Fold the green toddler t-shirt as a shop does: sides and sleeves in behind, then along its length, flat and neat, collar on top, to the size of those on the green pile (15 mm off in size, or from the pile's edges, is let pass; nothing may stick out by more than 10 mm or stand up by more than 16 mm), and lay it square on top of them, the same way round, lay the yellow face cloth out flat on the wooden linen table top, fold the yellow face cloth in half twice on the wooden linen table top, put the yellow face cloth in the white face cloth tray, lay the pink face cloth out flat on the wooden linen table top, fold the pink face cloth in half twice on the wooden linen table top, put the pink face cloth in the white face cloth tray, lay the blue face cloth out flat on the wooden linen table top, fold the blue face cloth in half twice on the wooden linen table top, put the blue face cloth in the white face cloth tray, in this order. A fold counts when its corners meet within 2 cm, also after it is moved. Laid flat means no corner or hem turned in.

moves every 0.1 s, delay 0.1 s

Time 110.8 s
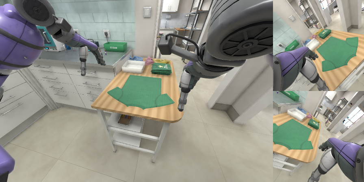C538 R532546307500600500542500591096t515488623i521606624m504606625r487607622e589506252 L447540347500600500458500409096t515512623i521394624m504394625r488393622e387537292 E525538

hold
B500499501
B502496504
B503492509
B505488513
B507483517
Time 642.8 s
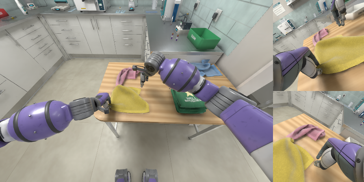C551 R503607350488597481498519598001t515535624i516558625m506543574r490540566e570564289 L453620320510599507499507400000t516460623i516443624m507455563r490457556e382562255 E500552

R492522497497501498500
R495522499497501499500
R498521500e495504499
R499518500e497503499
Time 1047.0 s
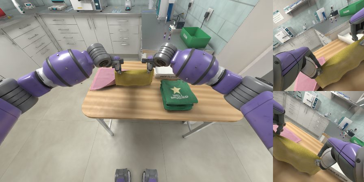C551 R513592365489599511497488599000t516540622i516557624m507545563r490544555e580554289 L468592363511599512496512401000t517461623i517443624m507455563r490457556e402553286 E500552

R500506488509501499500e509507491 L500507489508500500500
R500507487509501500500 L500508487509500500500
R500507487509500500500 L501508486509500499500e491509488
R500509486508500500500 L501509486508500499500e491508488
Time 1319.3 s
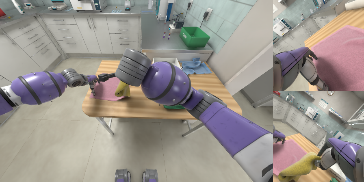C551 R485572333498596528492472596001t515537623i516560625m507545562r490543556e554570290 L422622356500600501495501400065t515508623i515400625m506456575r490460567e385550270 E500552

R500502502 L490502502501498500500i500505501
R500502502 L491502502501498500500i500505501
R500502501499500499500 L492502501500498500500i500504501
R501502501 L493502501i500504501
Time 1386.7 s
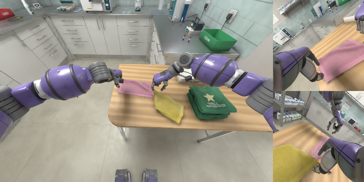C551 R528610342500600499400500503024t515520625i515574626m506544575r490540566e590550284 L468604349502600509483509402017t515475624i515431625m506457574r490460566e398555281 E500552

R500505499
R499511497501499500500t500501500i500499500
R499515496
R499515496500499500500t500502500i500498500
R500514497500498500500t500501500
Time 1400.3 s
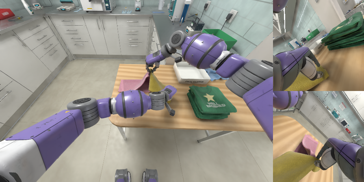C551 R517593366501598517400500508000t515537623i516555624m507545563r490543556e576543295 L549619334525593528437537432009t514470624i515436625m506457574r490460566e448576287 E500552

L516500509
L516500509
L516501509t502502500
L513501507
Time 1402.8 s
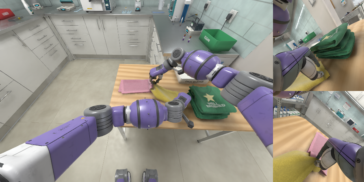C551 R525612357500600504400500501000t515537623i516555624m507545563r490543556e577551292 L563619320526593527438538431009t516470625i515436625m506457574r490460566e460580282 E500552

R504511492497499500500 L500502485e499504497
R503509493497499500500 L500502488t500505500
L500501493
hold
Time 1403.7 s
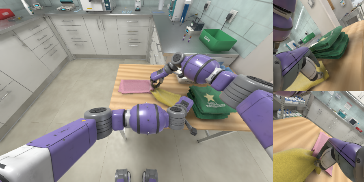C551 R526617354500600500400500500000t515537623i516555624m507545563r490543556e577553291 L563619314526593527438538431011t515472624i515436625m506457574r490460566e460582280 E500552

L496478497t501500501
L493479497500499500500t500497500
L491483497500498501500e494495506
L487487497500497501500t499498499i500499500
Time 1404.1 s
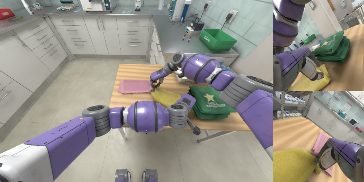C551 R526617354500600500400500500000t515537623i516555624m507545563r490543556e577553291 L561610312526593527439538431012t516473625i515436625m506457574r490460566e457580283 E500552

L482489497499496501500
L475490498498496501500
L469490498499496501500
L463491500499495501500e471499503
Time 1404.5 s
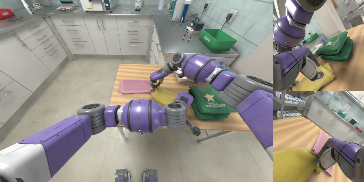C551 R526617354500600500400500500000t515537623i516555624m507545563r490543556e577553291 L554606311524593528441536428011t515471624i515435625m506457574r490460566e453580283 E500552

L458491500498495502500e467497503
L454492502498495502500t500501500i500499500e463497501
L451494503499494502500e460497497
L451496504499494501500e459496495
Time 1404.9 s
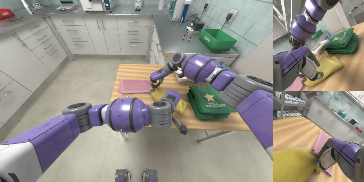C551 R526617354500600500400500500000t515537623i516555624m507545563r490543556e577553291 L537602311520594527446534423011t515472624i515435625m506457574r490460566e440579284 E500552

L451496505498494501500e458494494
L455498506498495502500
L458499508498495502500
L461501510498495501500
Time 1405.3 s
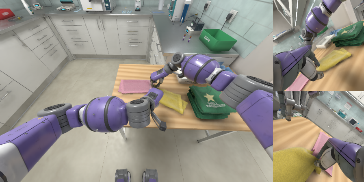C551 R526617354500600500400500500000t515537623i516555624m507545563r490543556e577553291 L518600313516595527452532418012t515472624i515434625m506457574r490460566e423577281 E500552

L462501512498494501500e469490492
L463502514499494501500e471488492
L466502516499494501500
L468503516498495501500
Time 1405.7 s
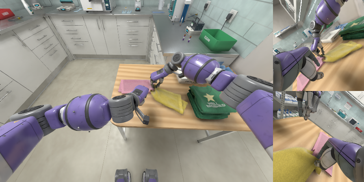C551 R526617354500600500400500500000t515537623i516555624m507545563r490543556e577553291 L500601318513596526458529414012t515472624i515434625m506457574r490460566e408572277 E500552

L468504518498495501500
L470505518498495501500
L473505517499495501500
L475505517499496501500e485489495
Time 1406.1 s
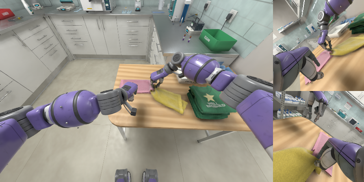C551 R526617354500600500400500500000t515537623i516555624m507545563r490543556e577553291 L488602325510597524464526410012t515472624i515434625m506457574r490460566e400569273 E500552

L477505516499496500500
L480505515499497500500
R500501500 L483505513499497500500
L487504510
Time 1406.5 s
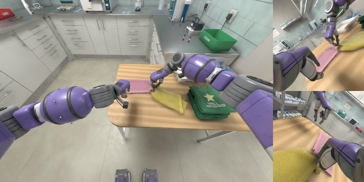C551 R526617354500600500400500500000t515537623i516555624m507545563r490543556e577553291 L480604331509597523468525408012t515472624i515434625m506457574r490460566e396566272 E500552

L494502505
hold
L500500500
hold
L499501501498498501500
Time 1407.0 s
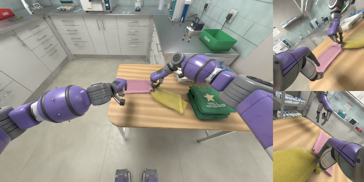C551 R526617354500600500400500500000t515537623i516555624m507545563r490543556e577554291 L476605334508597523470524408012t515472624i515434625m506457574r490460566e394565271 E500552

L497504503495496502500
L495507505492494502500
L493509507490492502500
L492509508488491502500
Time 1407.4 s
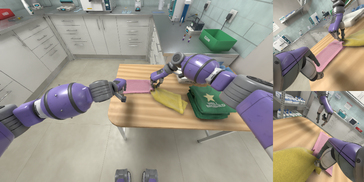C551 R526617354500600500400500500000t515537623i516555624m507545563r490543556e577554291 L474607335505599516475516404012t515472624i515434625m506457574r490460566e396565273 E500552

L492510508487490503500
L493509507489491503500
L493508506491492503500
L495506504493495502500
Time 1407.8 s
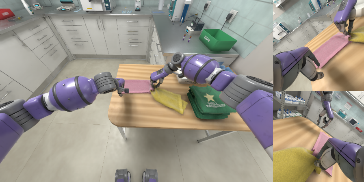C551 R526617354500600500400500500000t515537623i516555624m507545563r490543556e577554291 L471611337500600499488499401012t515472624i515434625m506457574r490460566e400565277 E500552

L498503502
hold
hold
L499505504497500500500
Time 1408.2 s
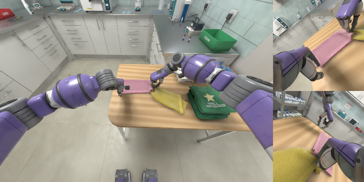C551 R526617354500600500400500500000t515537623i516555624m507545563r490543556e577554291 L470613338499600495491495401012t515472624i515434625m506457574r490460566e402565279 E500552

L499510508494500500500e506497507
L500513510492500500500
R500500500 L501512509492500500500
L500510505
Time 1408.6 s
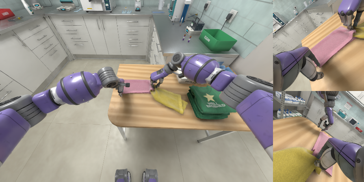C551 R526617354500600500400500500000t515537623i516555624m507545563r490543556e577554291 L470617340499599486491486401012t515472624i515434625m506457574r490460566e404564281 E500552

L500508502
L500508500
L500507500
hold
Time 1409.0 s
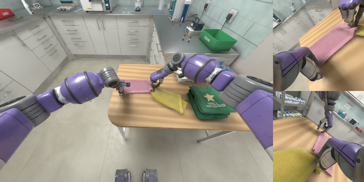C551 R526617354500600500400500500000t515537623i516555624m507545563r490543556e577554291 L470620341499599483491483402012t515472624i515434625m506457574r490460566e406565282 E500552

hold
L497501500i499500500
L494501501
L492501502
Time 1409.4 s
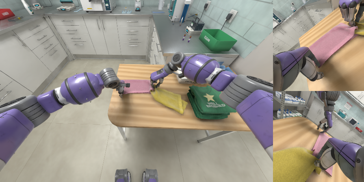C551 R526617354500600500400500500000t515537623i516555624m507545563r490543556e577554291 L469621341499599484491484402012t515472624i515435625m506457574r490460566e406566281 E500552

L492500502
L492500502
L492500501
L492501501
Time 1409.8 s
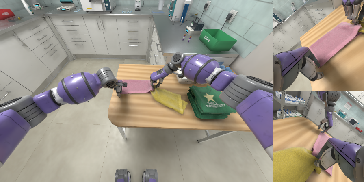C551 R526617354500600500400500500000t515537623i516555624m507545563r490543556e577554291 L466620342499599484491484402012t515472624i515435625m506457574r490460566e404565280 E500552

L493500502
L495500502i500499500
L498500501
hold
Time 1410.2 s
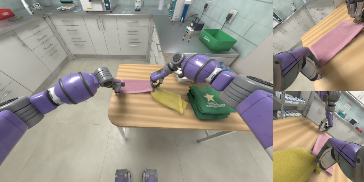C551 R526617354500600500400500500000t515537623i516555624m507545563r490543556e577554291 L464620343499599484491484402012t515472624i515435625m506457574r490460566e403565279 E500552

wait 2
L500495499499500501500
L501491498
L503492494
L504497490
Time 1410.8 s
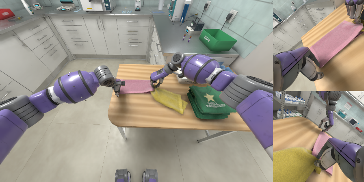C551 R526617354500600500400500500000t515537623i516555624m507545563r490543556e577554291 L464618342498598483491483402012t515472624i515434625m506457574r490460566e403564280 E500552

L504501487
L503502488
L503504492
L502505497
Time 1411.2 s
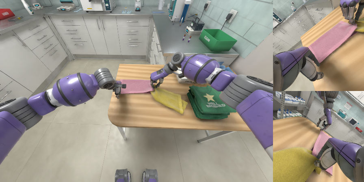C551 R526617354500600500400500500000t515537623i516555624m507545563r490543556e577554291 L465618337498599483491483402012t515472624i515434625m506457574r490460566e402565279 E500552

L502506500
L500506501e501499502
R500500499 L500504503
R500501497 L500501506
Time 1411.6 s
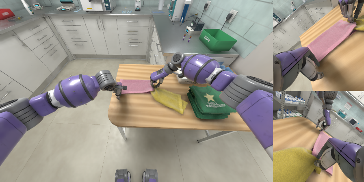C551 R526617354500600500400500500000t515537623i516555624m507545563r490543556e577553291 L466621337498598483491483402012t515472624i515434625m506457574r490460566e402565278 E500552

R501501496 L500500507
R501501496 L500500507
R500500496 L500500507
R500501496 L500500507
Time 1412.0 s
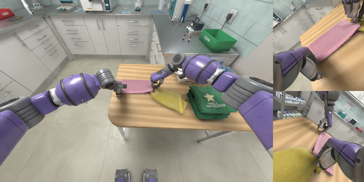C551 R526617352500600500400500500000t515537623i516555624m507545563r490543556e578554290 L466621340498598483491482402012t515472624i515434625m506457574r490460566e403565279 E500552

R500501496 L500500507
R500501497 L500499505
L500496498
L500494490
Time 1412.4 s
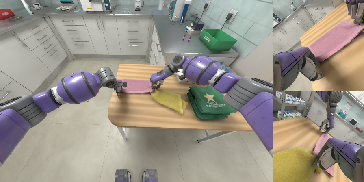C551 R526617351500600500400500500000t515537623i516555624m507545563r490543556e580554289 L466620342498598483491482402012t515472624i515434625m506457574r490460566e404565281 E500552

R500500499 L500493485
L502492483
L507489485
L512486487
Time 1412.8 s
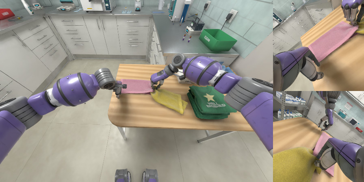C551 R526617351500600500400500500000t515537623i516555624m507545563r490543556e580554289 L467617336498599483491483402012t515472624i515434625m506457574r490460566e402564279 E500552

L516483488
L515484489
L510489493
L504496497
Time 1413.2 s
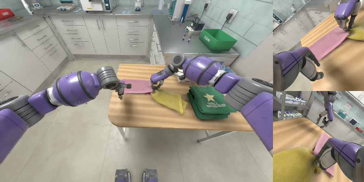C551 R526617351500600500400500500000t515537623i516555624m507545563r490543556e580554289 L472611331498599483491483402012t515472624i515434625m506457574r490460566e403564280 E500552

hold
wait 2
L506497497503501499500
R500499500 L513495493506503498500t501495499i501504499r500500499
R500498500 L519493490508504498500t500498500i500501500r500501500e503502500
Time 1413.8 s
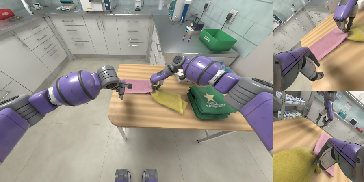C551 R526617351500600500400500500000t515537623i516555624m507545563r490543556e580554289 L473610331498599484491484402012t515472624i515434625m506457574r490460566e404564281 E500552

L521493490510504498500t500497499i500503499r500500499e505503501
R500498500 L525492489512505498500t500501501i500499501r500500501e507505501
R500498500 L527493489513506498500t500499500i500501500r500499500
R500497500 L530493489514506497500t501494499i501505499m500500498r500500498
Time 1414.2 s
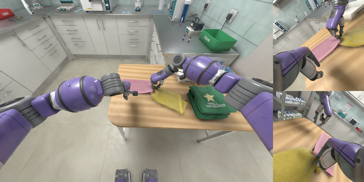C551 R526617351500600500400500500000t515537623i516555624m507545563r490543556e580554289 L483607327501600500483500401009t515470624i516436625m506457574r490460566e407567281 E500552

R500498500 L531496489514506497500t500499500i499500500m500500501r500500501
R500497500 L533497490515507496500t500497499i500503499m499500500r500501500
R501497500 L533499491515507496500t499502501i499499501m500500501r500500501e516513500
R501497500 L535500496516507496500t500499500i500501500e518512501
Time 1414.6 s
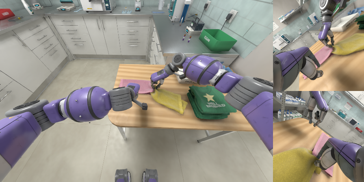C551 R526616351500600500400500500000t515537623i516555624m507545563r490543556e580553289 L495605324505598518476518405005t516467624i515438625m506457574r490460566e411571280 E500552

R500497500 L539501502516508495500t500495499i500505499m500500498r500499498
R500497500 L539503510514508494500t500501500i500500501m500500501r500500501
R500498500 L538505515513507494500i500499501m500500501r500500501
R500497500 L536506518514507494500e521509502
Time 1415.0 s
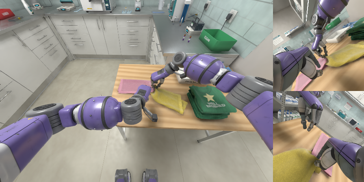C551 R526614351500600500400500500000t515537623i516555624m507545563r490543556e581553289 L510605325515592537468540414001t515464623i516441625m506457573r490459565e419576281 E500552

L530507517513506495500t500501501e517506501
R500498500 L522510516510505496500
R500498500 L515514514506503497500
R500499500 L510520512
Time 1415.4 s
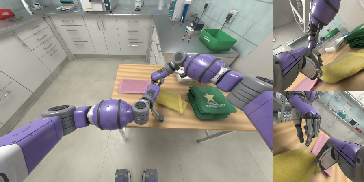C551 R526613351500600500400500500000t515537623i516555624m507545563r490543556e581552289 L523608332524583551465556425005t515468625i516439626m506457574r490460566e427579281 E500552

R500499500 L507521510
L504515506
hold
hold
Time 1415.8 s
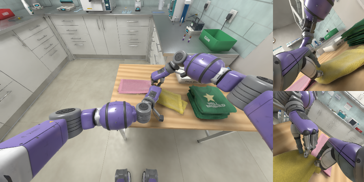C551 R526613351500600500400500500000t515537623i516555624m507545563r490543556e581552289 L527615336526581552465558427005t515468625i516439626m506457574r490460566e431582279 E500552

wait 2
L500501500
L500503500
L500504500501500500500
L500505500
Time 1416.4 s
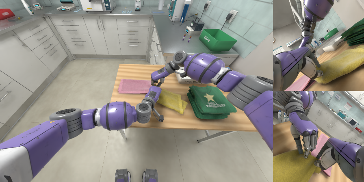C551 R526613351500600500400500500000t515537623i516555624m507545563r490543556e581552289 L527616336526581552465558427005t515467625i516439626m506457574r490460566e431582279 E500552

L500505500
L500505500e500499502
L499505500
L499505501
